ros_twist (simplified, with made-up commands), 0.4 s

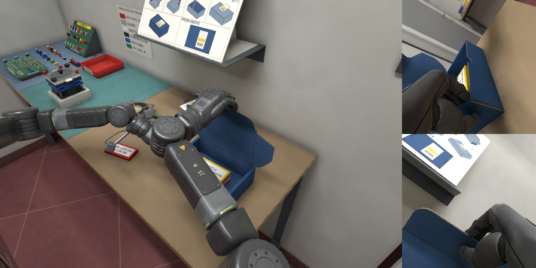R 630 -51 255, 76 1 -64, 64 1 76, 0, tips 15 37 124, 21 52 126, 4 52 125, -13 52 122, -28 56 110. L 532 64 54, 39 -23 -89, -3 97 -26, 6, tips 15 -35 124, 21 -54 125, 4 -57 125, -12 -60 122, -27 -52 109. Base. Camera 167 -395 643, 56 52 -64, 66 -75 -3

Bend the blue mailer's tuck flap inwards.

right_twist: {linear: {x: 0.059, y: 0.000, z: -0.037}, angular: {x: -0.01, y: -0.68, z: -0.01}}
right_gripper: {position: 0.000}
right_thumb: {thumb_x: 0.000, thumb_y: 0.000, thumb_z: 0.000}
right_index: {index_x: 0.000, index_y: 0.000, index_z: 0.000}
right_middle: {middle_x: 0.000, middle_y: 0.000, middle_z: 0.000}
right_ring: {ring_x: 0.000, ring_y: 0.000, ring_z: 0.000}
right_little: {little_x: 0.000, little_y: 0.000, little_z: 0.000}
left_twist: {linear: {x: 0.000, y: 0.000, z: 0.000}, angular: {x: 0.00, y: 0.00, z: 0.00}}
left_gripper: {position: 0.000}
left_thumb: {thumb_x: 0.000, thumb_y: 0.000, thumb_z: 0.000}
left_index: {index_x: 0.000, index_y: 0.000, index_z: 0.000}
left_middle: {middle_x: 0.000, middle_y: 0.000, middle_z: 0.000}
left_ring: {ring_x: 0.000, ring_y: 0.000, ring_z: 0.000}
left_little: {little_x: 0.000, little_y: 0.000, little_z: 0.000}
cmd_vel: {linear: {x: 0.000, y: 0.000}, angular: {z: 0.000}}
